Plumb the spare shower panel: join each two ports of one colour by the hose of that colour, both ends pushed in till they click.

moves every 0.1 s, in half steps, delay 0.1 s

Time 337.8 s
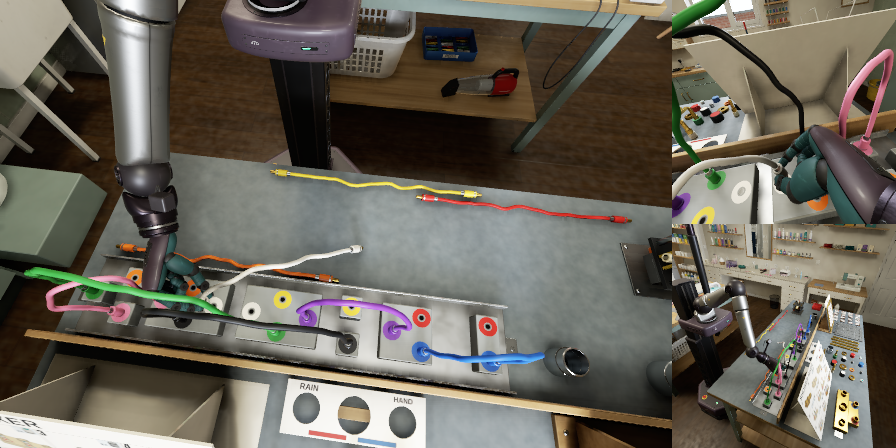C566 R442641274559572463447500415002t512534624i516559625m507545563r489543556l477542551e454532351

R505508505494500488500
R505508503492500488500
R503510503e496520491
R502510502e500516492
R502510502t505520493i503483493
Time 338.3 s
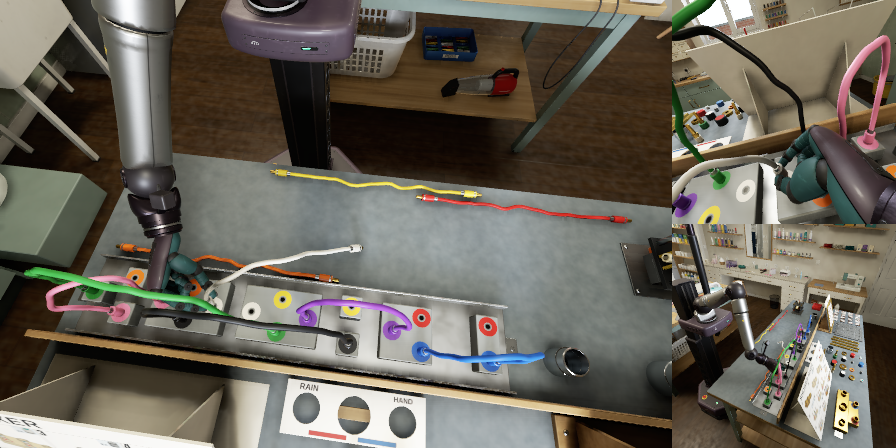C566 R443643274564566460447500415002t512534624i516559625m507545563r489543556l477542551e452534350

R502510502t506524491i504479491
R499508504t505518494i503485494
R500506502
hold
R500502502
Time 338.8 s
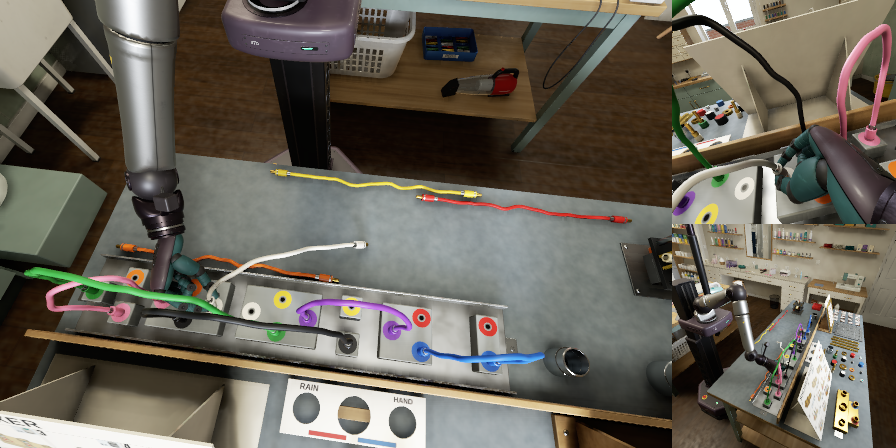C566 R443645274564566460447500415002t511535624i517559625m507545563r489543556l477542551e452536349

Rt506522492i502482493
Rt507526490i503478491
Rt507529488i503475489
Rt508532485i505472486
Rt508535483i506469484
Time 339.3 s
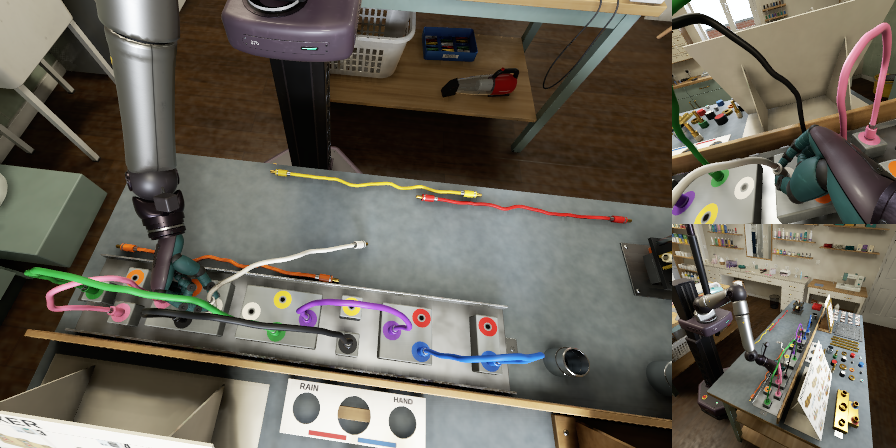C566 R443645274564566460447500415002t512535624i516559625m507545563r489543556l477542551e452537349

Rt509537481i506468482
hold
hold
R496502501
R492506500
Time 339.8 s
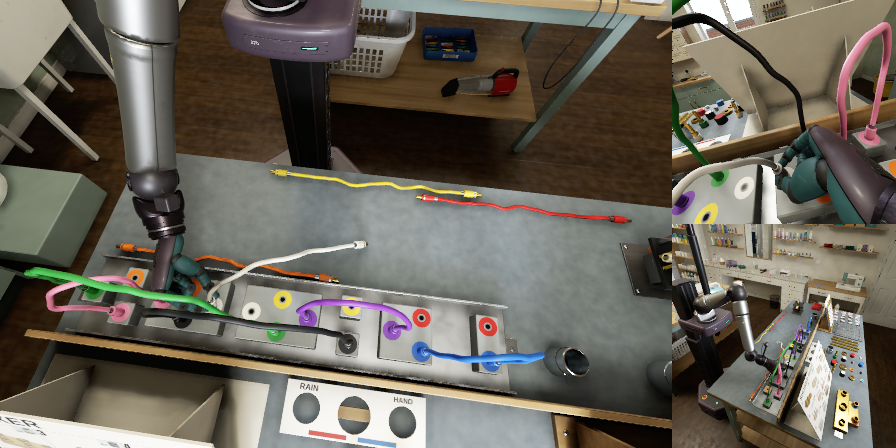C566 R443645274564566460447500415001t511535624i516558625m507545563r489543556l477542551e452537349

R492510500
R493512503
hold
R499510504
hold
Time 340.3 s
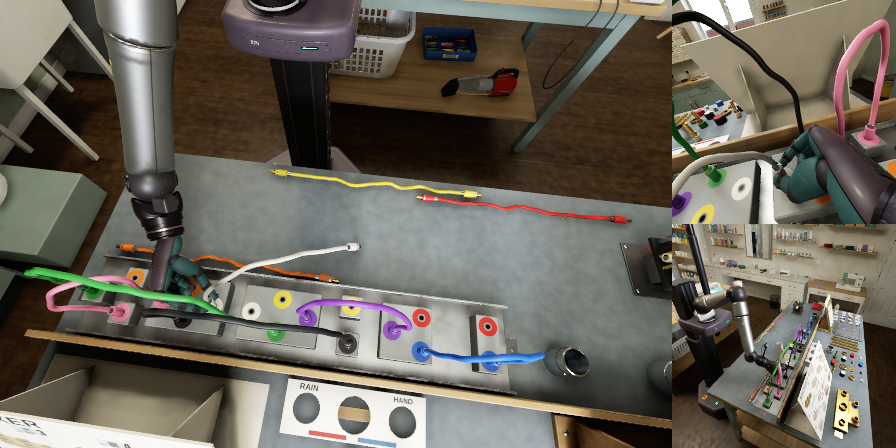C566 R442646274564565460447500415002t514535624i516558625m507545563r489543556l477542551e451538348

hold
R499514504
R501518506
R501522506t506538480i507467481
R501522506
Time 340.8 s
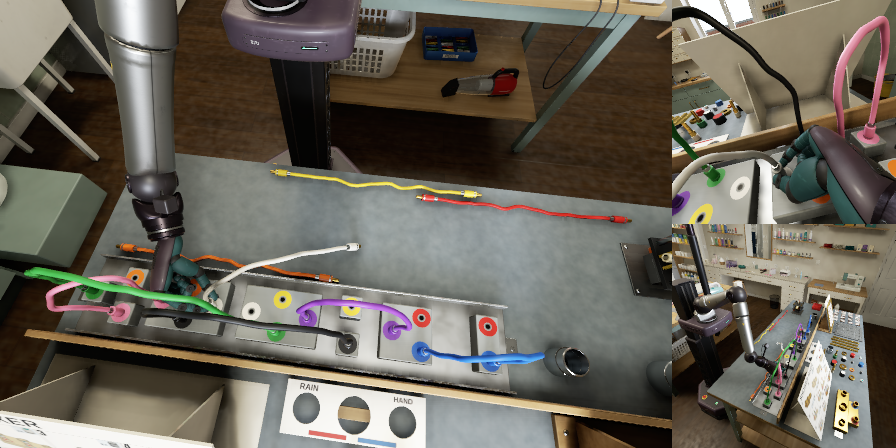C566 R442647274564565460447500415002t515535624i516558625m507545563r489543556l477542551e451538348

R503528507
R503530507
hold
hold
hold
